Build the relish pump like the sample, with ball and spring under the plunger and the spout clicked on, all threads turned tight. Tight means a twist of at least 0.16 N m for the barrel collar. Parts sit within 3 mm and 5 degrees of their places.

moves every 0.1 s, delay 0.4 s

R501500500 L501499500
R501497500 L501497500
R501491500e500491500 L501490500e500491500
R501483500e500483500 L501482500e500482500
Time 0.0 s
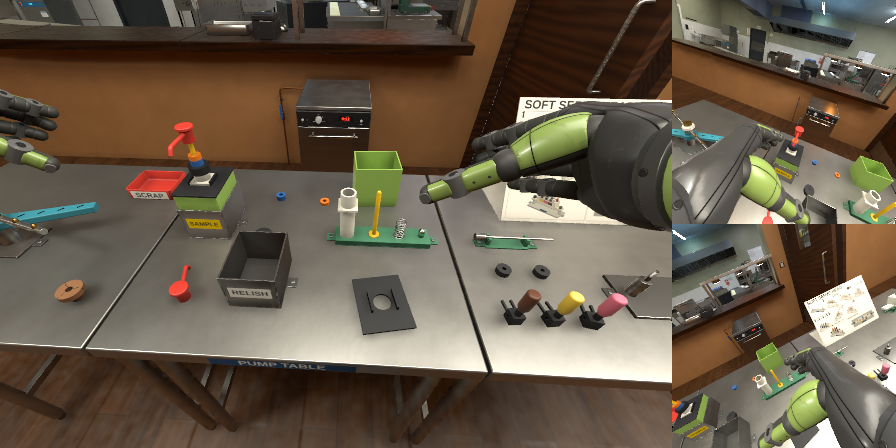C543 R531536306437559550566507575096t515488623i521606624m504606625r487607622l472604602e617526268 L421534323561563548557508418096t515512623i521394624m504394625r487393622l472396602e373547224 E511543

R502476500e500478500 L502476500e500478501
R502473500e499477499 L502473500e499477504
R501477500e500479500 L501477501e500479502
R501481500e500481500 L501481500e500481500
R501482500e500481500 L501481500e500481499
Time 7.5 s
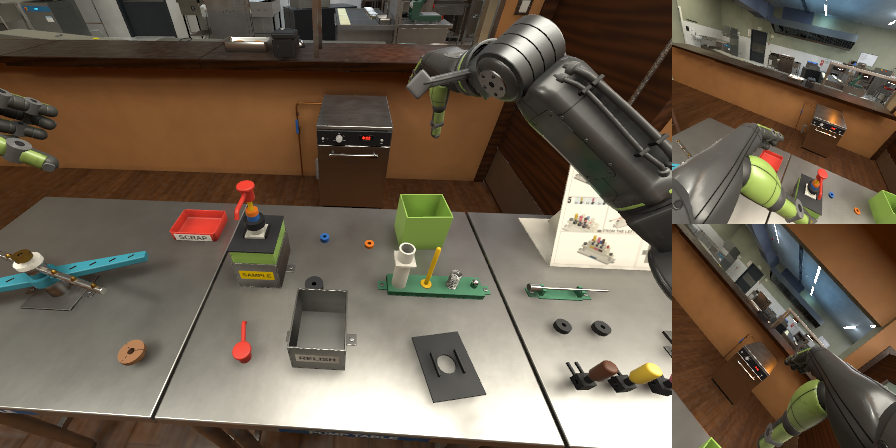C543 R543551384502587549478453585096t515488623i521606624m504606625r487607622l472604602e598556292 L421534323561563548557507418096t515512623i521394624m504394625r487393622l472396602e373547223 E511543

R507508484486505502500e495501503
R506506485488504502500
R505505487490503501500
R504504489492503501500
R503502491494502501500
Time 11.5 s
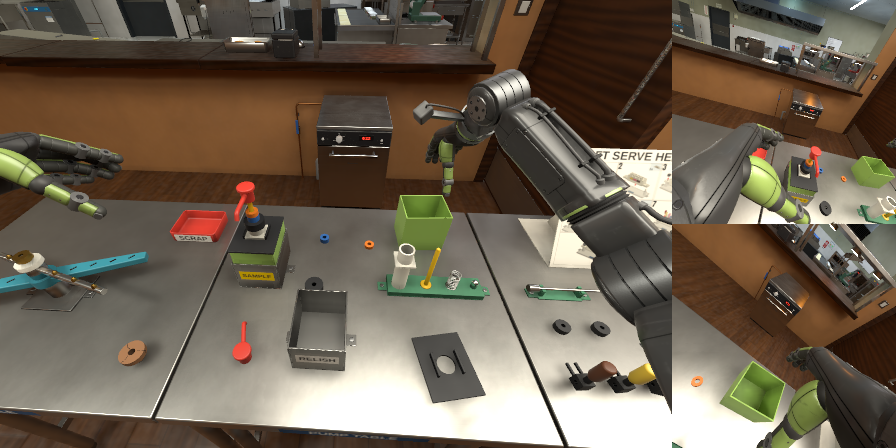C543 R557590385500600499500501600096t515483621i521611621m504611622r487612619l473606601e589565296 L424557329572563528533503406096t515512623i521394624m504394625r487393622l472396602e372551223 E511543

R501508499t500499500 L501511499500502501500
R501502498
L501500499
hold
hold
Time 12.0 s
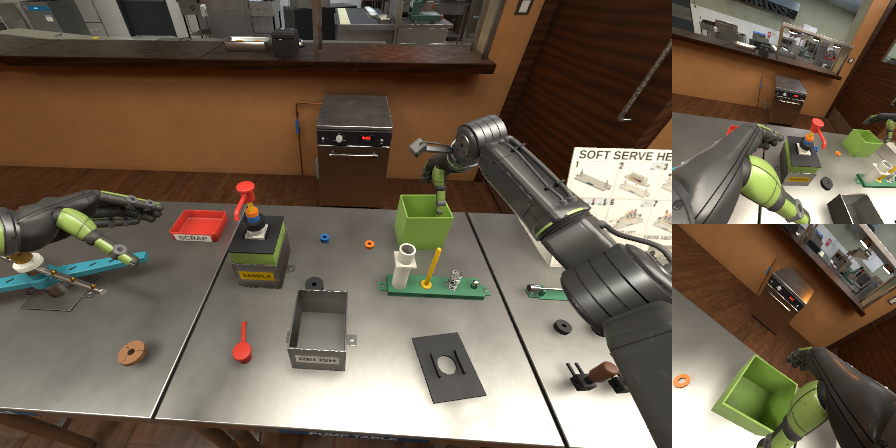C543 R560607391500600498499502600096t515483620i521611621m504611622r487612619l473607600e585571296 L424579331576563514517501401096t515512623i521394624m504394625r487393622l472396602e372555226 E511543

hold
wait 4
L501497498
hold
L502498498
hold
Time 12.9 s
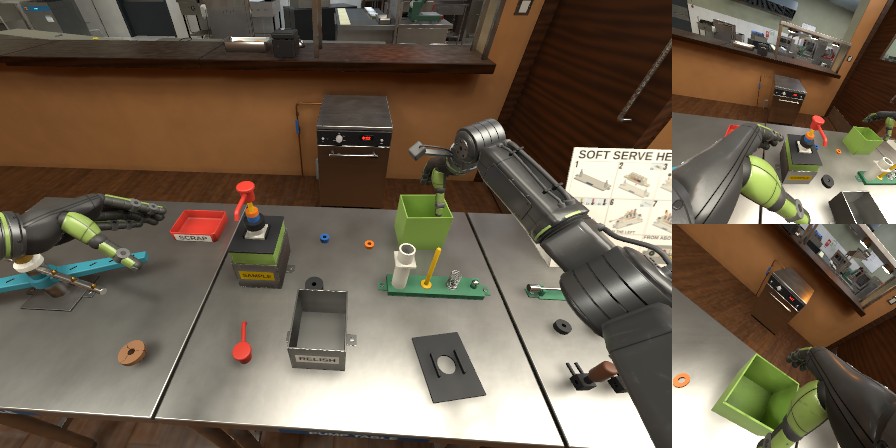C543 R560608392500600499499501600096t515483620i521611621m504611622r487612619l473607600e585571296 L424581331576564513516501401096t515512623i521394624m504394625r487393622l472396602e371555227 E511543

hold
R497503500
R494508500500500501500
R495517499
R498523499
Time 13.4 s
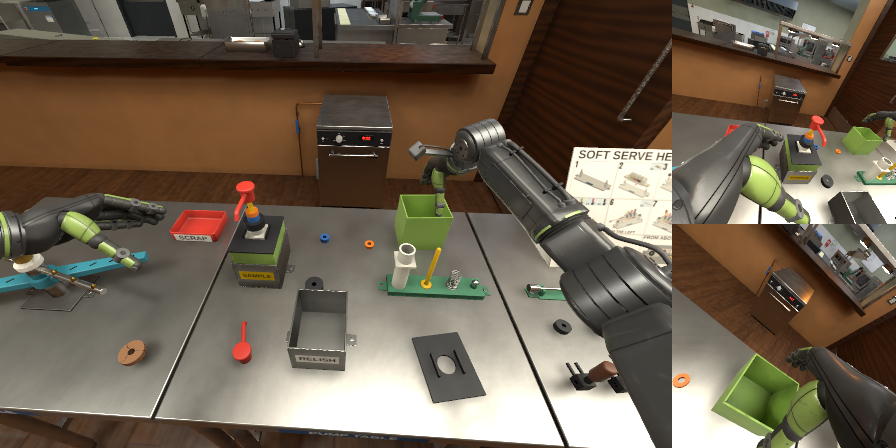C543 R560608392500600499499501600096t515483620i521611621m504611622r487612619l473607600e585571296 L425581331576564513516501401096t515512623i521394624m504394625r487393622l472396602e371555227 E511543

R499521499
R500514498
R501505498
hold
R501499499
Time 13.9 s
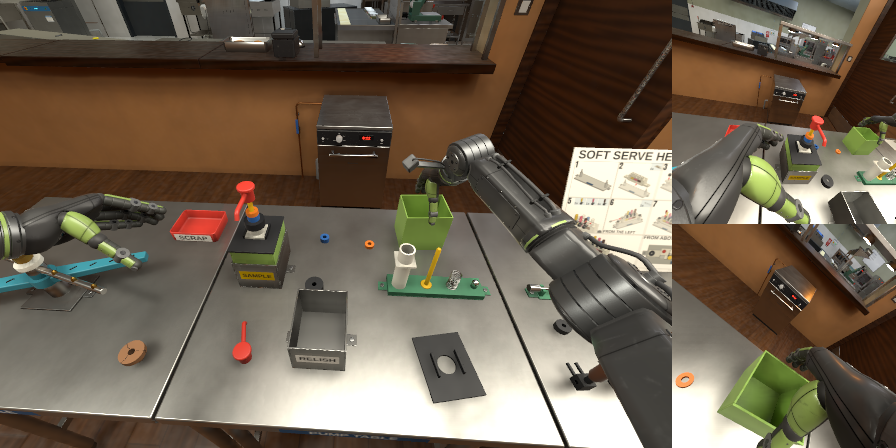C543 R558617392499600498499502600096t515483620i521611621m504611622r487612619l473607600e583575296 L425581331576564513516501401096t515512623i521394624m504394625r487393622l472396602e372555227 E511543

R501499499
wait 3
Rt500505503i500495503m500495503r500496503l500494504
hold
Rt500506502m500495502r500495502
Rt500505502i500499500m500495501r500493501l500496502
Rm500495500r500494500l500496502
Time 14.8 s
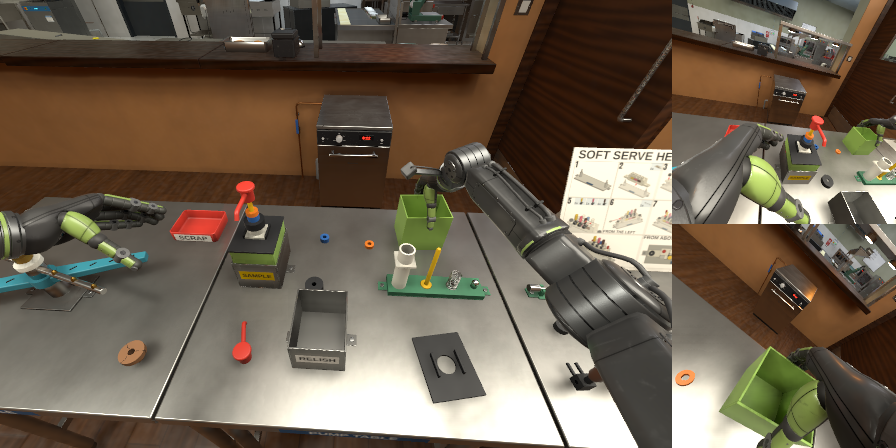C543 R557619392499600498499502600096t515483620i521611621m504611622r487612619l473607600e583577296 L425581331576564513516501401096t515512623i521394624m504394625r487393622l472396602e372555227 E511543

Rt500498500m500495500r500495500
Rt500498499m500495500r500495500
Rm500495500r500495500l500498501
Rm500495500r500495500
Rt500505502i501500500m500501500r500499500l499500500
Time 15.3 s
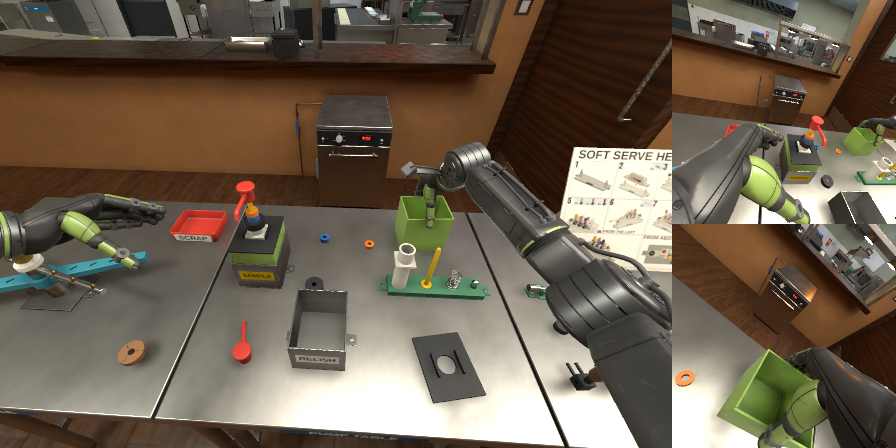C543 R557619392499600499499501600096t515488623i521607624m504603625r488603622l473599605e583577296 L425581331576564513516501401096t515512623i521394624m504394625r487393622l472396602e372555227 E511543

Rt500518505i500494502m500499500r500499500l500501500
Rt500529506i500488503m500495500r500497500
Rt500535505i499484504m500491500r500495501
Rt500532504m500491500r500493501
hold
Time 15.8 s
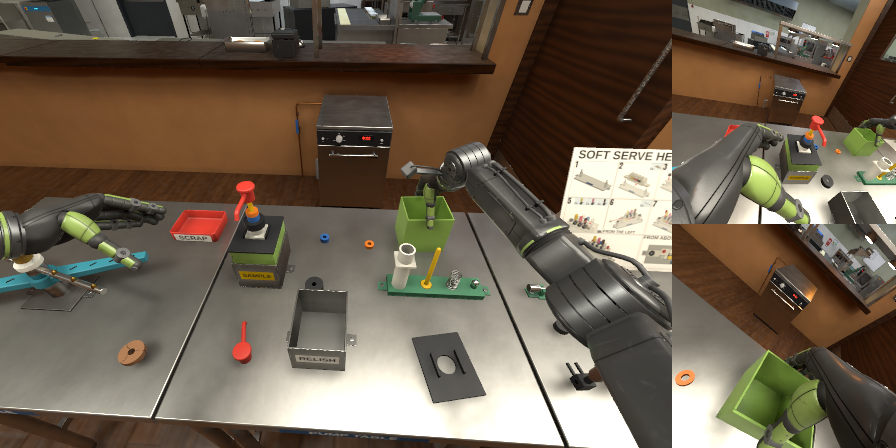C543 R558619392499600498499502600096t515485622i521605624m504599625r488598621l472597606e583577296 L425581331576564513516501401096t515512623i521394624m504394625r487393622l472396602e372555227 E511543

Rr501494501
Ri500486503
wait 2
R501494499
R501487499500499500500
R499473497501497500500
R496462493501495500500e508485501
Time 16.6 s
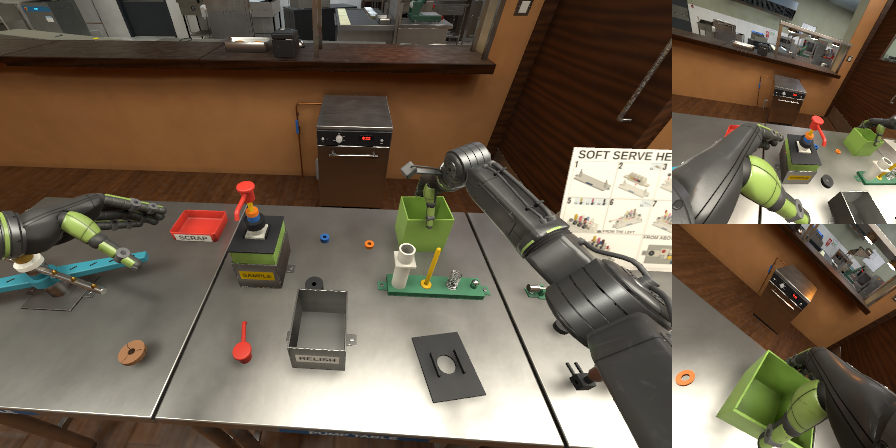C543 R557619392499600499499501600096t515489623i521603625m504598625r488597622l473596606e583577296 L425581331576564513516501401096t515512623i521394624m504394625r487393622l472396602e372555227 E511543

R490452487501491500500t499532504r500496500e511481500
R485448480500487500500
R480448474501483500500
R477451471501481500500t499531504r500495501
R473455467501480500500
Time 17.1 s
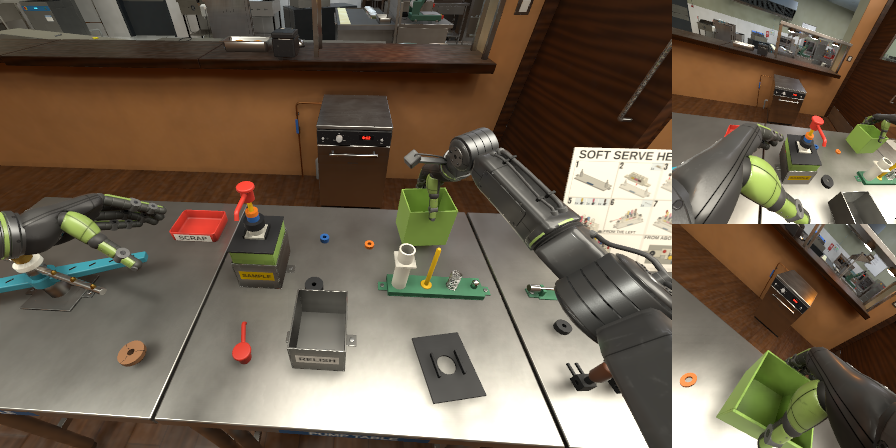C543 R557609391499600499495501600096t515489623i521603625m504597625r488597622l473596606e585573296 L425581331576564513516501401096t515512623i521394624m504394625r487393622l472396602e371555226 E511543

R471458465501478500500
R468463462501477500500
R466466460502477500500e501489501
R464472457502476500500
R464478456501475500500
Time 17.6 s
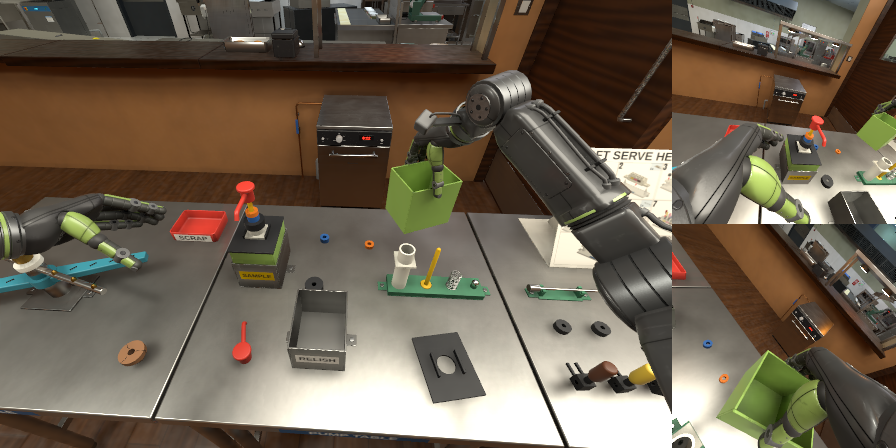C543 R545584377500600501464499593096t515489623i521603625m504597625r487597622l473596606e591565295 L425581331576564513516501401096t515512623i521394624m504394625r487393622l472396602e371555227 E511543

R462485455501475500500
R461491454501476501500
R461499453501477501500
R461506454501477501500
R463515455500478501500
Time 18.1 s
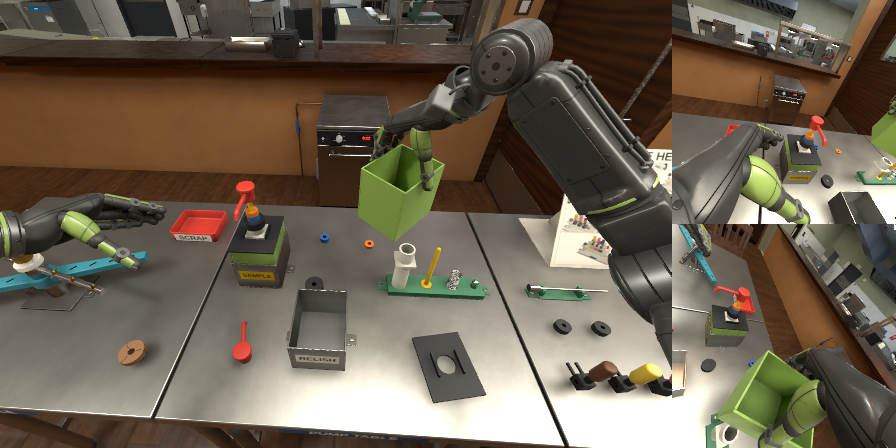C543 R527568356500600505427497569096t515489623i521603625m504597625r487597622l473596606e592561295 L425580331576564513516501401096t515512623i521394624m504394625r487393622l472396602e371555227 E511543

R465523458500480501500
R469532463501483501500
R474538468501485501500
R483539476500488501500t498530504r501495500
R491535486500492500500
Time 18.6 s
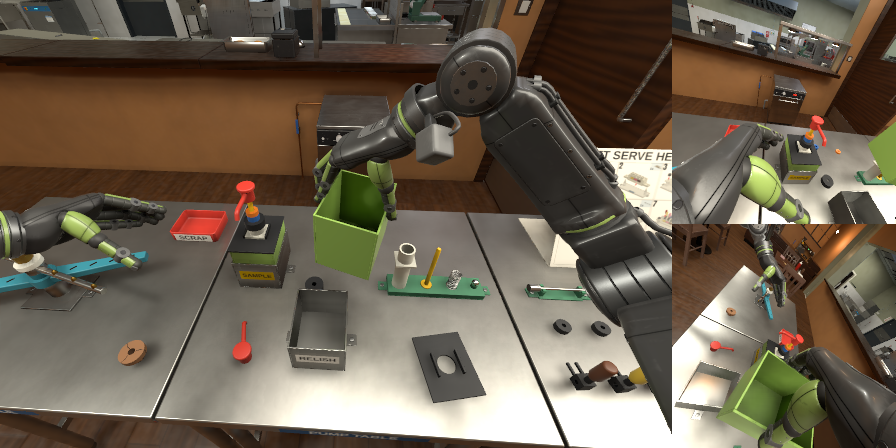C543 R506569331497600507405495531096t515489623i521603625m504597625r487597622l473596606e586567297 L425580331576564513516501401096t515512623i521394624m504394625r487393622l472396602e372555227 E511543

R496526493500496500500
R500515497
R501506499
R501501499
hold
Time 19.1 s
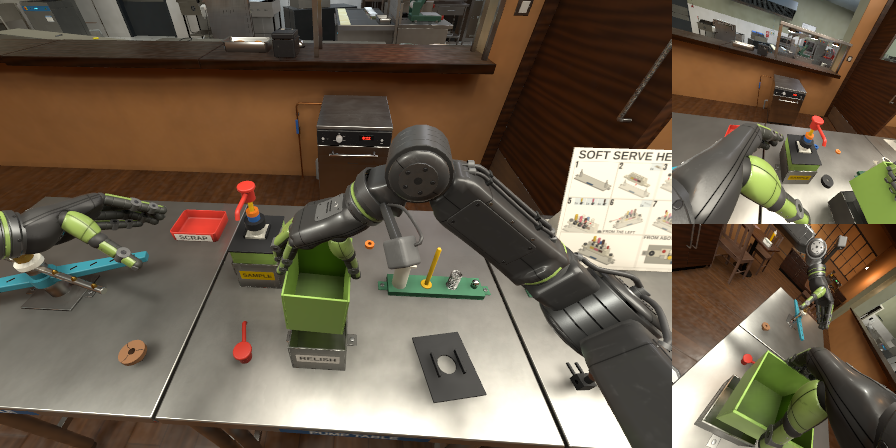C543 R494589316494600507400494506096t514488623i521603625m504597625r488597622l473596606e582581295 L425580331576564513516501401096t515512623i521394624m504394625r487393622l472396602e372555227 E511543

Rt500530504i500487503r500494501
hold
hold
hold
R503501497
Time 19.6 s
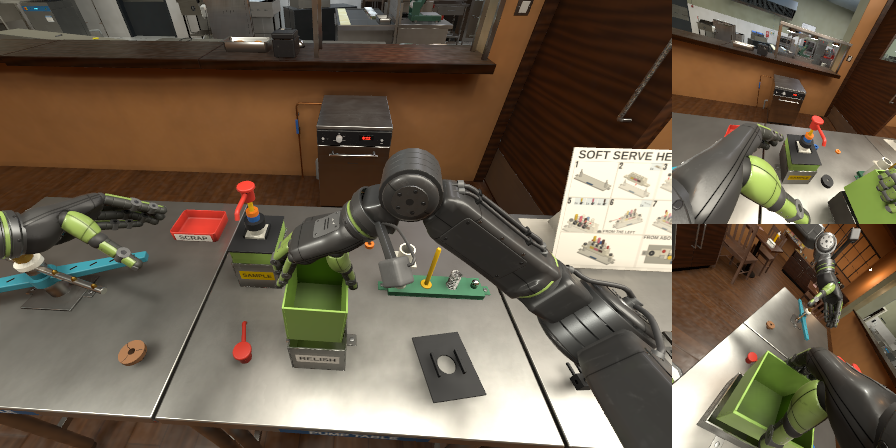C543 R493594316494600507400494505096t514488623i521603625m504597625r488597622l473596606e582584294 L425580331576564513516501401096t515512623i521394624m504394625r487393622l472396602e372555227 E511543

R504503496499501501500t501530505i499487503m501493501r501495501
R503504497
R502504498500501500500
R502503497i499488503m500493500r500497500
R504501496
R504499495
R504498496
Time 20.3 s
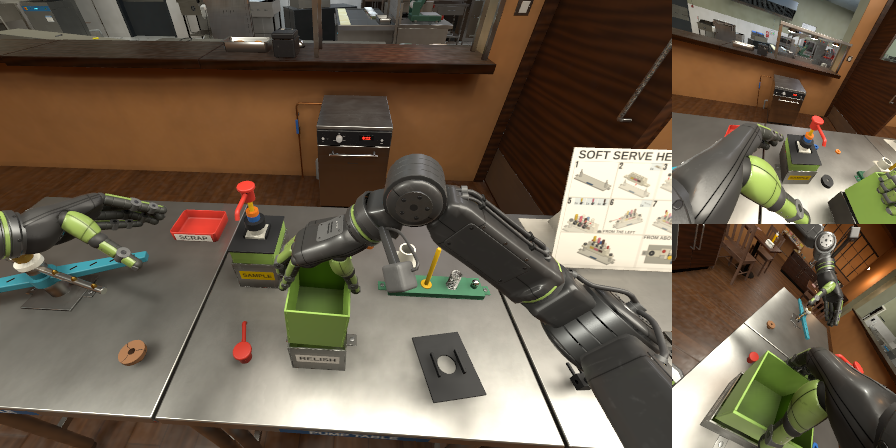C543 R494595315493600506400493506096t514487623i521602625m504597626r488597622l473596607e583585293 L425580331576564513516501401096t515512623i521394624m504394625r487393622l472396602e372555227 E511543

R501500498499500499500t501529505m500491500r500495501
R499502500498500498500
R498504502497500497500
R497506504496500497500
R497507504497500497500
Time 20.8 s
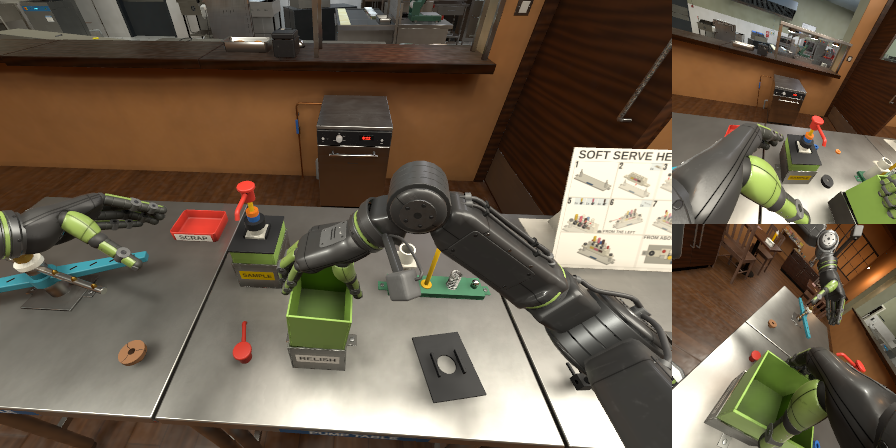C543 R495596314494600506400493507096t515489623i520602625m504598626r488598622l473596606e585586292 L425580331576564513516501401096t515512623i521394624m504394625r487393622l472396602e372555227 E511543

R497507503498500497500
R499504501
hold
R501499499500501500500t499528504i500488503
R501498499
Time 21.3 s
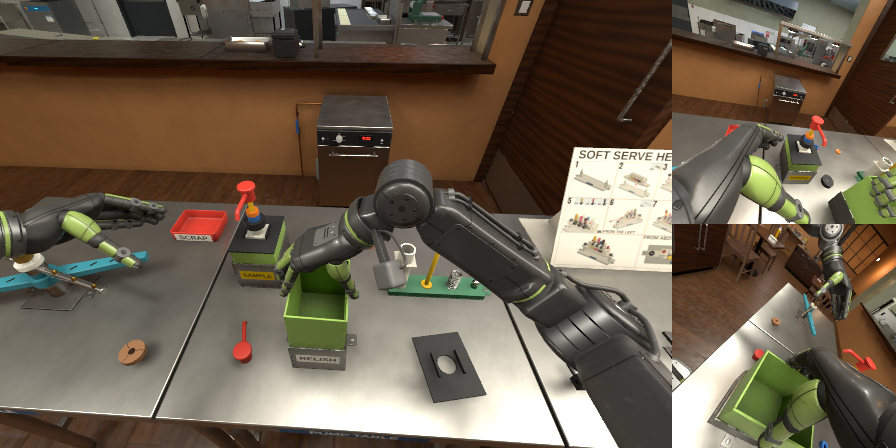C543 R494599316498600501400498506096t516489623i520603625m504598626r487598622l473596606e582586293 L425580331576564513516501401096t515512623i521394624m504394625r487393622l472396602e372555227 E511543

hold
hold
hold
R501504499499499500500
R501511500
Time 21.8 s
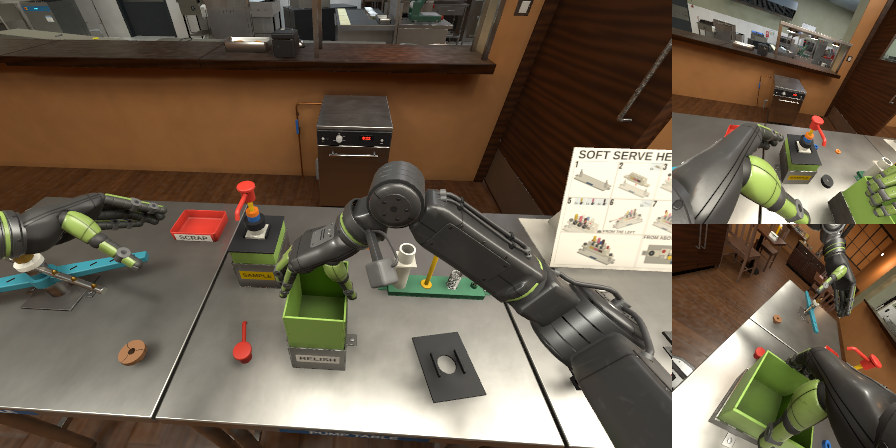C543 R493601316500600499400500507096t515490624i520603625m504598626r487598622l473596606e581586293 L425580331576564513516501401096t515512623i521394624m504394625r487393622l472396602e372555227 E511543

R501519500499499500500
R502525500t498526504r501494501
R502526499
R502523498
R501516499
R501509499
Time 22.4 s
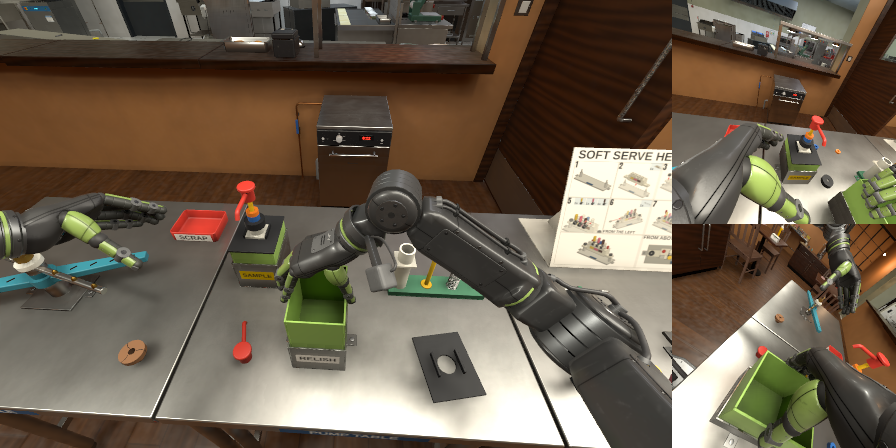C543 R493606317499600498400500505095t515490624i521602625m504598626r487598622l473596606e581588292 L425580331576564513516501401096t515512623i521394624m504394625r487393622l472396602e372555227 E511543

hold
hold
hold
hold
hold
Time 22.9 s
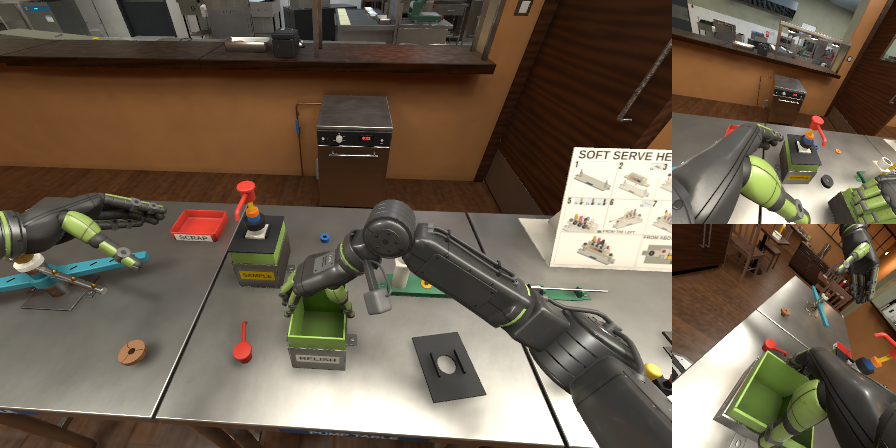C543 R493617316499600497400499505095t515490624i521602625m504598626r487599622l473596606e582594289 L425580331576564513516501401096t515512623i521394624m504394625r487393622l472396602e372555227 E511543

Rt497525504m501489500r501495501
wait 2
R501500498t499513503i500494502m500495500r500497500l500501500
Rt501500500i500501500m499500500r500499500l500501500
Rt501498499i500502499m500502500r500502500l500502499
Rt500497498i500504498m500504500r500504500l500503499
Rt500496498i500504498m500505500r500505500l500504498
Rt500497498
Rt500501500i501504498
Rt500502501i501504497
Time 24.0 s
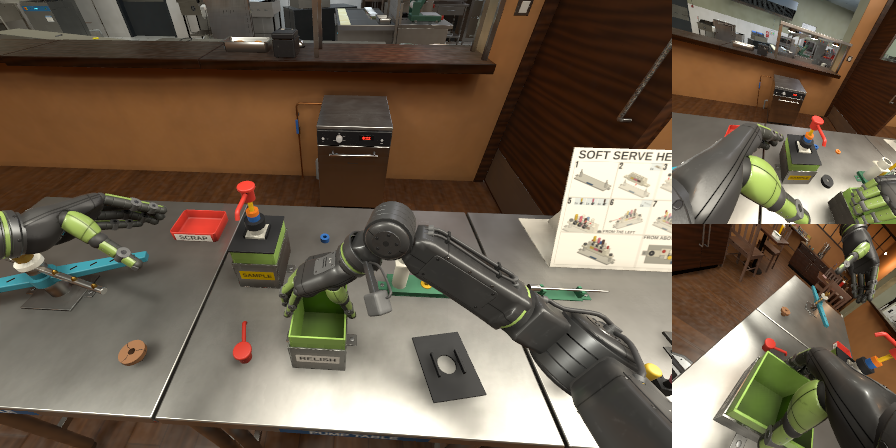C543 R493617316499600498400499506096t515487623i520604625m504600626r487600623l473597606e582594288 L425580331576564513516501401096t515512623i521394624m504394625r487393622l472396602e372555227 E511543

Ri501505497
Ri501505496
Ri501506495
Rt500499500i500503498m500505498r500505498l499504498
Rt500498499i500501500r500505497l500506496
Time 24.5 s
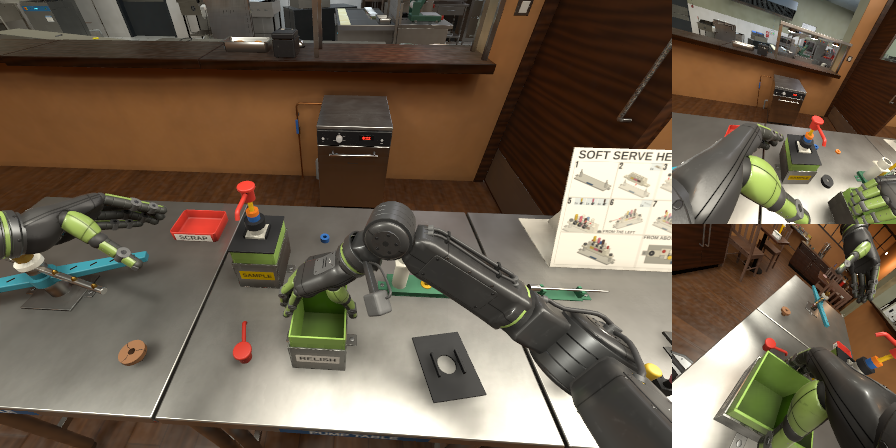C543 R493617316499600498400499506096t515486622i520606624m504604626r487604623l473600604e582594288 L425580331576564513516501401096t515512623i521394624m504394625r487393622l472396602e372555227 E511543

Rm500505498r500505498l500506496
Rt500499499l500504497
Rl499503498
R501499499t500499500
Rr500500499
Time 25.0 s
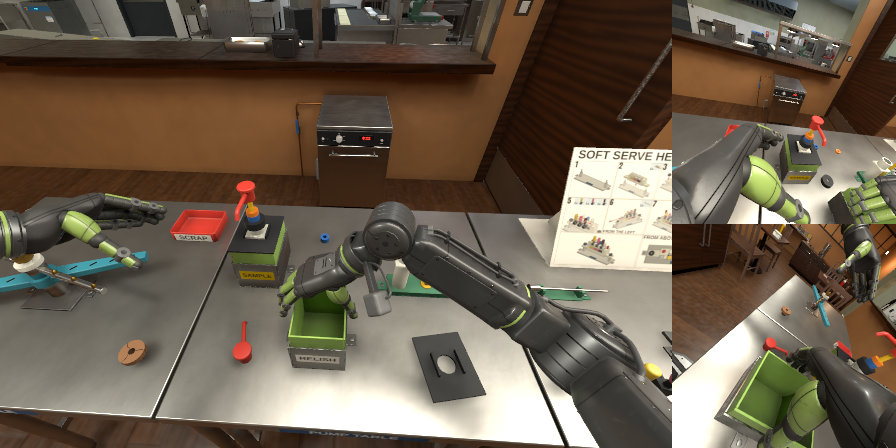C543 R493617316499600498400500506096t515485622i521611621m504609624r487609620l473604602e582594289 L425580331576564513516501401096t515512623i521394624m504394625r487393622l472396602e372555227 E511543

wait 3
R501494499
R501487499
R500478499
R500473499
R501477499
R501484498
R501491498
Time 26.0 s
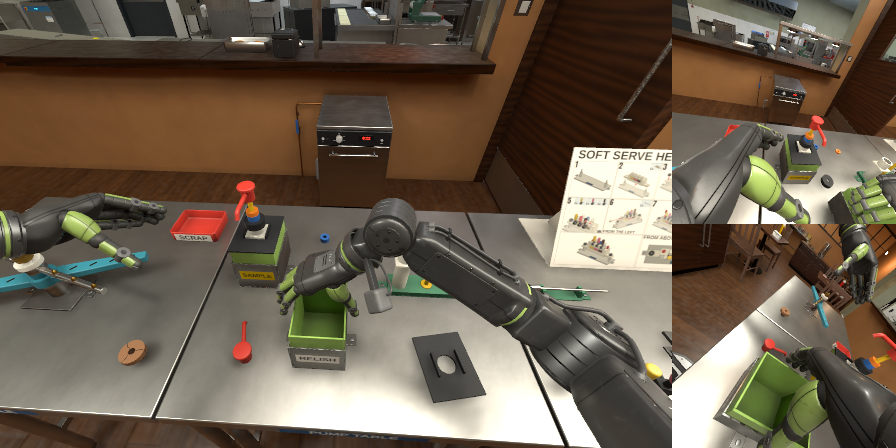C543 R493615316499600498400499506096t515484621i521610622m504610624r487610619l473604602e582593289 L425580331576564513516501401096t515512623i521394624m504394625r487393622l472396602e372555227 E511543

hold
hold
hold
hold
Rm500499500l500501499
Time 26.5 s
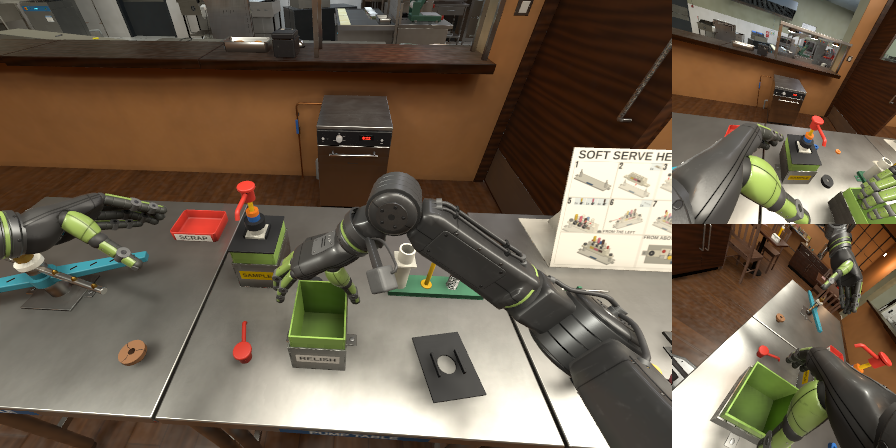C543 R493605316499600498400500505096t515484621i521610622m504610624r487610619l473604602e581588292 L425580331576564513516501401096t515512623i521394624m504394625r487393622l472396602e372555227 E511543

Rt500501500i498499501m500483500r500492502
Rt500502501i496497502m501451487r500461498l501482505
Rt500503502i495496502m502440465r502435473l504450496
Rm502458456r503443454l505438471
Rm502482466r503472452l504460455
Rl502487463
Rt500501500m500498494
Rr500500497
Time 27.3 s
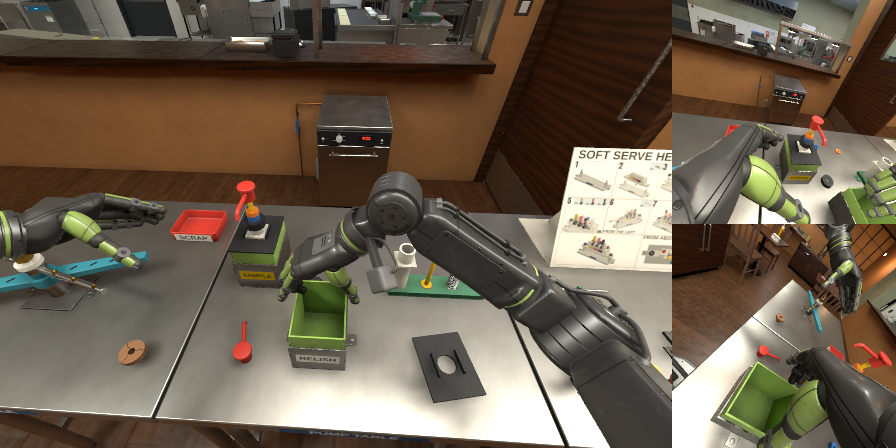C543 R493605316499600498400500505085t515485622i517608623m504562610r487568615l475579608e581588292 L425580331576564513516501401096t515512623i521394624m504394625r487393622l472396602e372555227 E511543

R503499499500501500500t500517502i499488502l501500498
R508500499499502500500t500517502
R518499499498505500500t500515501i500488501l500500499
R529497498497509500500t500510500i500489500
R540493498496514501500t500505500i500490500e533498485
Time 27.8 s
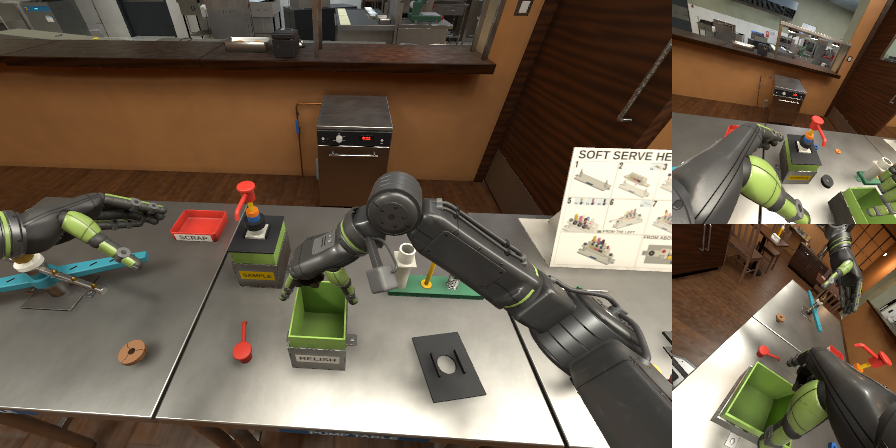C543 R493605316499600498400500506072t515488623i515606624m506544575r490540567l478539561e581588292 L425580331576564513516501401096t515512623i521394624m504394625r487393622l472396602e372555227 E511543

R548489498494519502500t500506500i500491500e540496480
R552488498492523503500t500508499i500496500m500500499r500500499l500500499
R551492498492525503500t500502500i500498500r500501500
R549497498492526504500t501506499i501491499r500500499
R547502498492525504500t500498500i500499500r500500501l501500500
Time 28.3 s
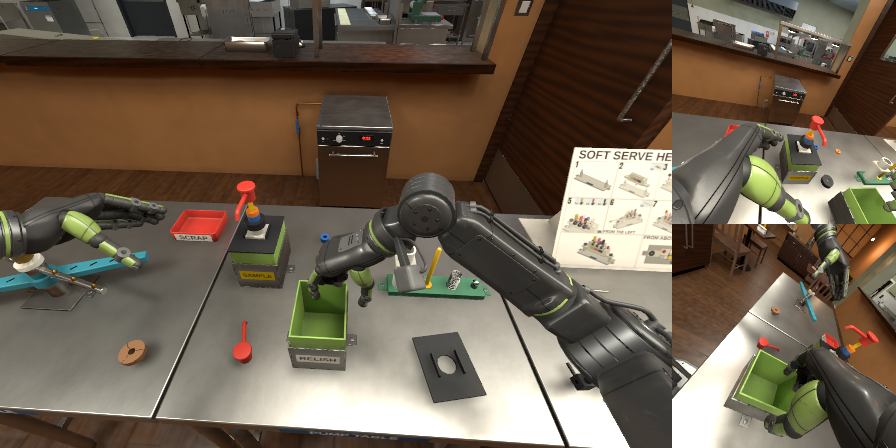C543 R505604316498600493402500519041t515509625i515586626m506544575r490540566l478539560e591588287 L425580331576564513516501401096t515512623i521394624m504394625r487393622l472396602e372555227 E511543

R546508499493525505500
R545513498494525506500
R544519497494525506500
R542526497495526507500
R538533496496525507500
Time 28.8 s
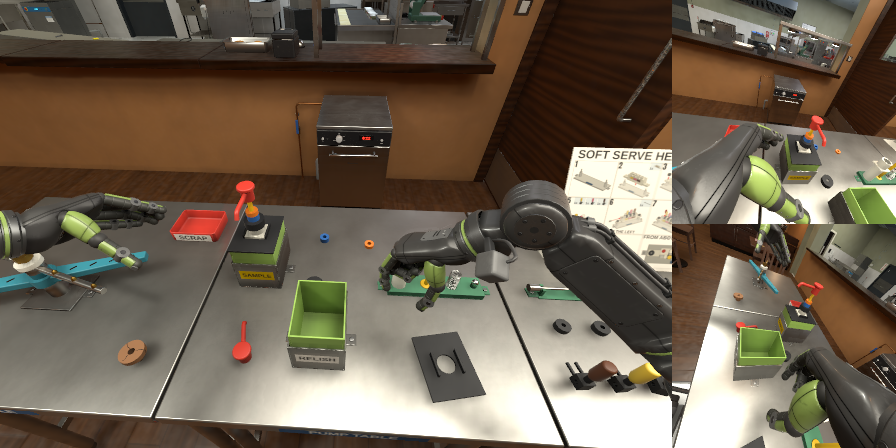C543 R531601316486597482421500562030t516516624i515577625m506544574r490540566l478539559e612588270 L425580331576564513516501401096t515512623i521394624m504394625r487393622l472396602e371555227 E511543

R534540496497524507500
R525542496498521507500
R513540496498516505500
R504531497499510503500
R500520498500506502500 L500499500
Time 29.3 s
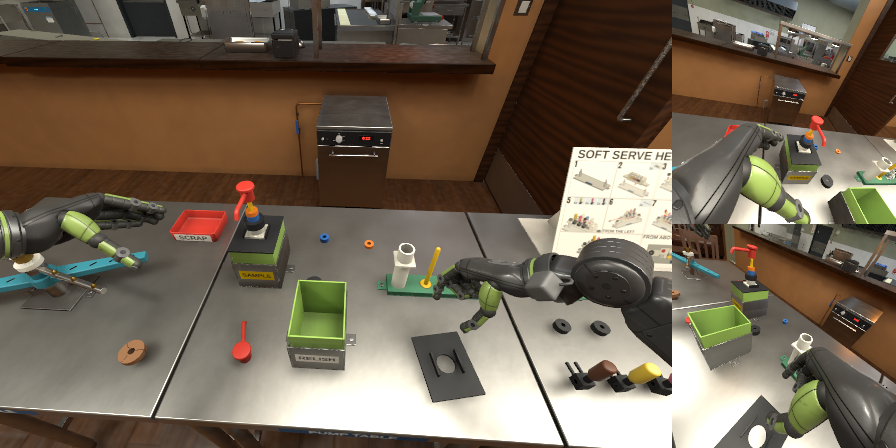C543 R553614315465592483459501591035t515513624i515581626m506544574r490540566l479539559e626589243 L424580331576564513516501401096t515512623i521394624m504394625r487393622l472396602e371555228 E511543

R499510499500503501500
R499504499
hold
hold
hold
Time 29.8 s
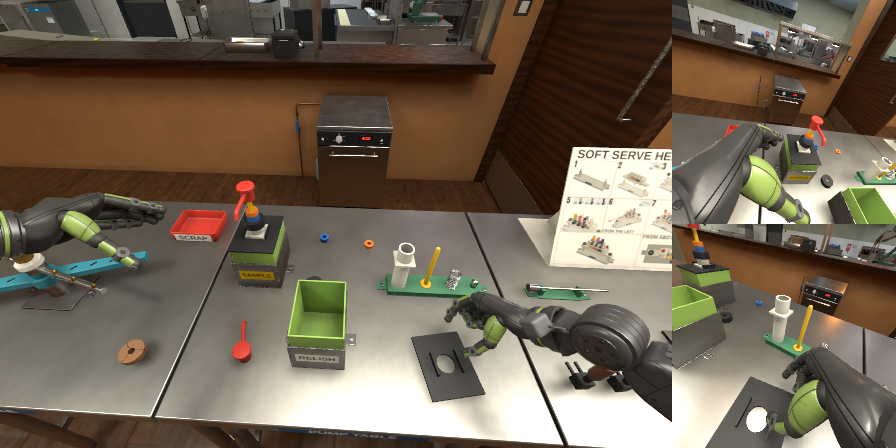C543 R559632314453588492485501599035t515512624i515581626m506544574r490540566l479539559e627591230 L424580331576564513516501401096t515512623i521394624m504394625r487393622l472396602e371555228 E511543

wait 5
R500500501
hold
hold
hold
R498504500500501500500
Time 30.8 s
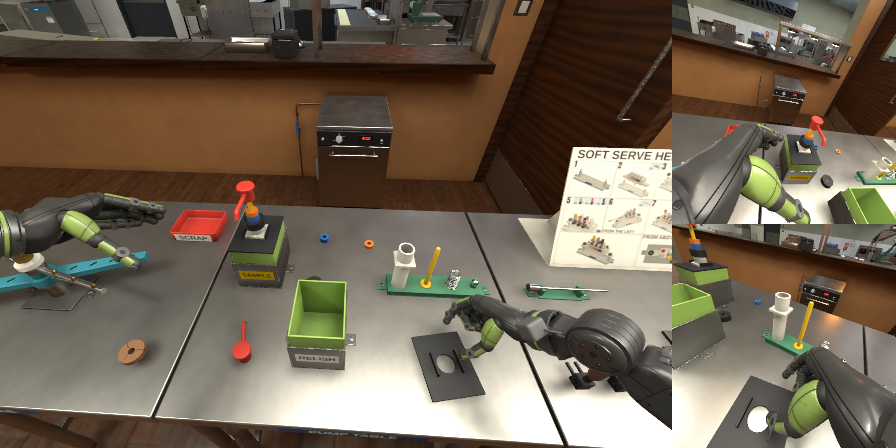C543 R559633314453588492486501599035t515512624i515581626m506544574r490540566l479539559e627591229 L424580331576564513516501401096t515512623i521394624m504394625r487393622l472396602e371555228 E511543

R494509499
R490515498
R489519498
R491517499
R494512499
hold
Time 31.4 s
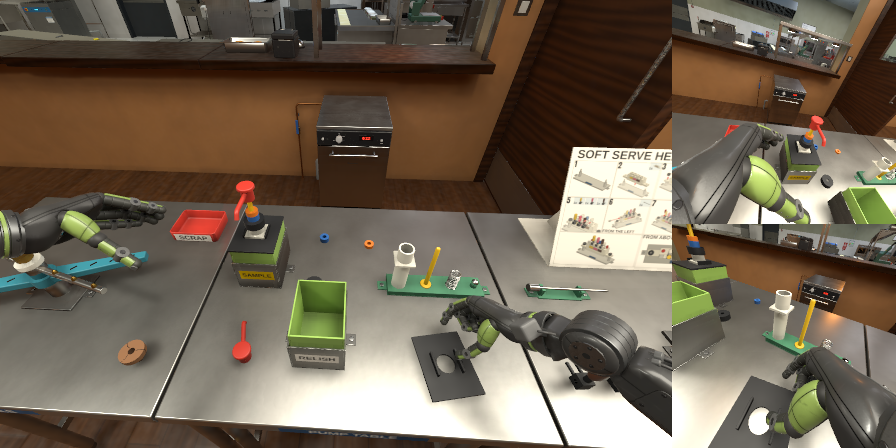C543 R557635314453588492486501599035t515512624i515581626m506544574r490540566l479539559e626593230 L424580331576564513516501401096t515512623i521394624m504394625r487393622l472396602e371555228 E511543

R500501499
hold
hold
hold
hold
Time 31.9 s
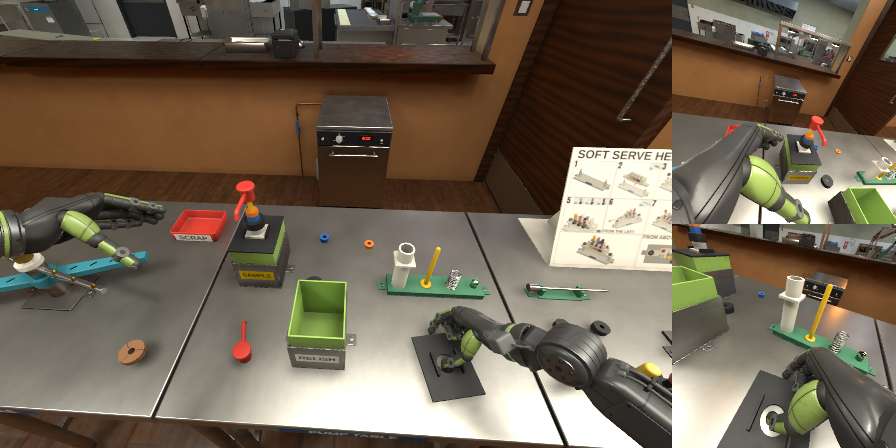C543 R553643314453588492487501599035t515512624i515581626m506544574r490540566l479539559e623598230 L424580331576564513516501401096t515512623i521394624m504394625r487393622l472396602e371555228 E511543

hold
R501498500500500501500t500505500i500495500
R502498499
Rt500505500i500495500
Rt500504500i500494500m500500501
R500499500t500504500i500494500
Rt500504500i500493500
Rt500501500i500496499
Rt500507499i501492498m500500498r500500498l500500499
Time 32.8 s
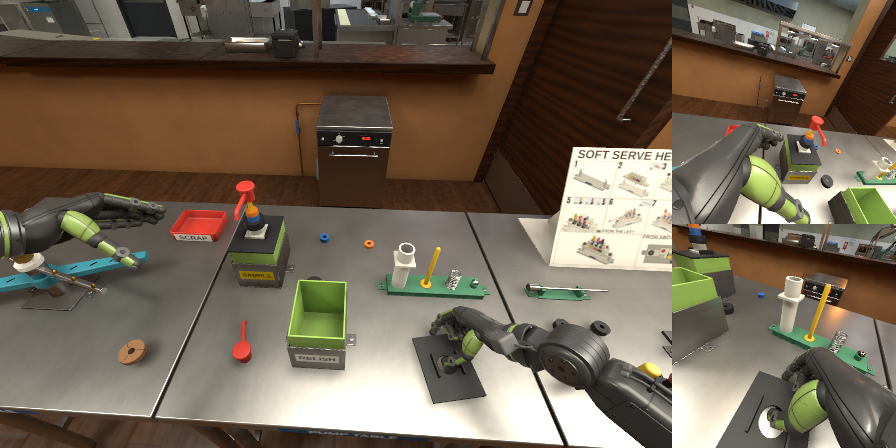C543 R554642313452587492487501599028t515517624i515577626m506543574r490540566l479539559e623598230 L424580331576564513516501401096t515512623i521394624m504394625r487393622l472396602e371555228 E511543

Rt501513498i502487497m500500497r500500497l500500497
Rt501515497i502486497m500500497r500500497
Rt501516497i501485497m500500497r500500497l501500497
Rm500500497r500500497
Rm500500497r500500497l501501498
Rm500500497r500500497l500500498
